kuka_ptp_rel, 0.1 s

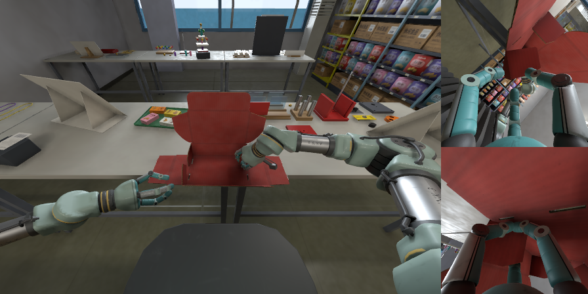R joints 83 38 -93 112 -141 76 117, 544 -96 15, 41 26 -87, -54 84 0, 0, tips 0 -8 143, 3 1 143, -9 6 145. L joints 23 80 -53 132 -39 9 -12, 389 185 63, 48 -83 -28, 87 41 28, 42, tips 0 29 146, 25 -15 146, -25 -14 146. Torso joints 246. Base. Head 0 42. Camera 105 1 507, 74 0 -68, 0 -100 0

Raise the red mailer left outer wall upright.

R: PTP_REL {A1 -0.07, A2 -0.01, A3 -0.02, A4 -0.02, A5 -0.07, A6 -0.05, A7 0.03}
R: GRIP(34.3)
L: PTP_REL {A1 -6.75, A2 -2.03, A3 6.04, A4 -0.40, A5 4.58, A6 -0.19, A7 -4.67}
L: GRIP(42.1)
